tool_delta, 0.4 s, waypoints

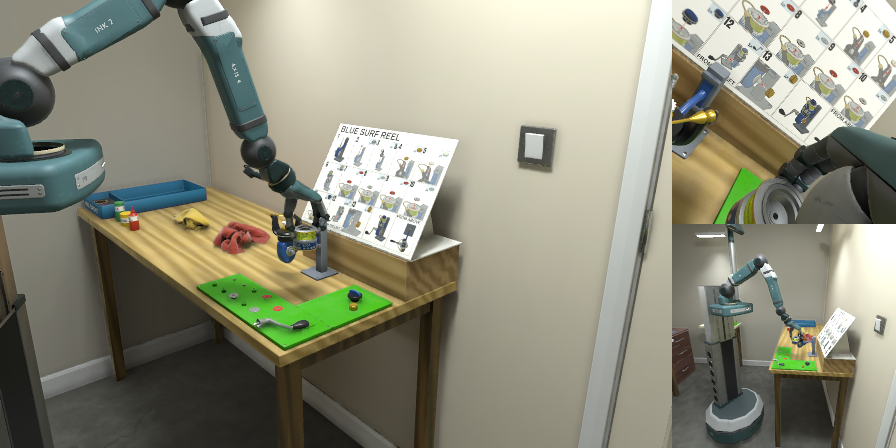R -74 399 1194, 1 100 0, 86 -1 51, 43, tips 15 16 124, 24 74 126, 7 75 125. Base. Camera 1391, 0 30 95, 100 0 0

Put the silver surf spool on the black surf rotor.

R567510429501500487485t501513498i499493499m500492498 B500500500
